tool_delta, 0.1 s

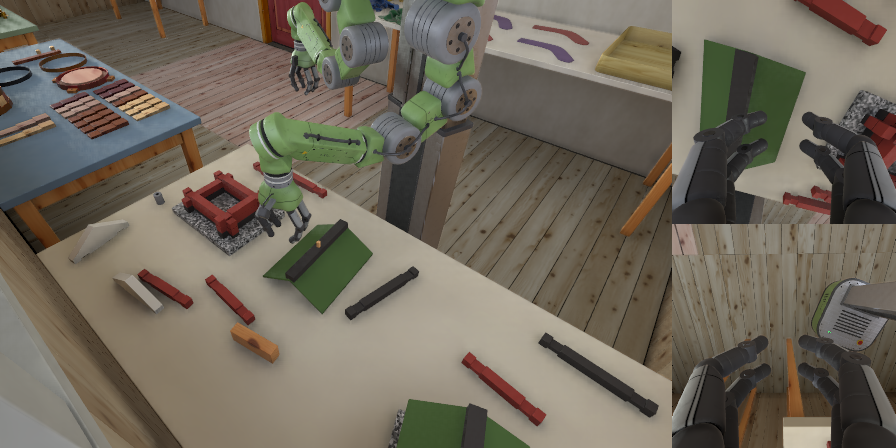R -121 647 1426, 0 100 0, 76 0 -65, 33, tips 19 -25 146, 18 24 146, -18 24 147, -18 -24 147. L -120 635 630, -1 100 0, -94 -1 34, 38, tips 18 27 146, 18 -27 146, -18 -27 147, -18 27 147. Base. Camera 756, 0 70 72, 100 0 0

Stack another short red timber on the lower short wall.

R500500500500500500501t500500500i500500500m500500500r500500500 L525437500501501484500t500500500i500500500m500500500r500500500 B500500500
